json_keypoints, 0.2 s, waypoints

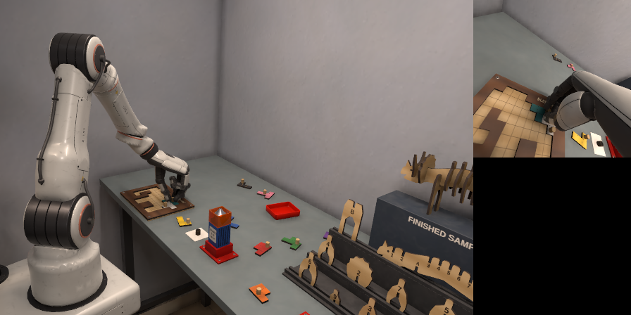R 562 244 34, 1 -2 -100, 93 -37 2, 3, tips 22 52 177, 34 77 179, 9 75 179, -14 58 87, -30 57 79. Base. Camera -255 -775 665, 70 62 -34, 67 -74 5
{"arm": {"points": [560.5, 246.7, 153.7, 551.3, 248.2, 33.5, 572.8, 239.7, 34.0], "thumb": [21.5, 51.6, 177.1], "index": [34.0, 76.8, 178.5], "middle": [8.8, 75.2, 178.6], "ring": [-13.9, 57.9, 87.3], "little": [-30.1, 56.8, 79.1]}, "base": [0.0, 0.0, 0.000]}

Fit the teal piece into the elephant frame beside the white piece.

{"arm": {"points": [560.6, 245.6, 163.8, 544.1, 251.1, 43.5, 579.9, 236.7, 44.1], "thumb": [21.4, 43.5, 177.1], "index": [33.5, 87.3, 178.5], "middle": [8.8, 86.6, 178.5], "ring": [-13.9, 57.9, 89.3], "little": [-30.3, 56.8, 79.9]}, "base": [0.2, 0.2, 0.000]}
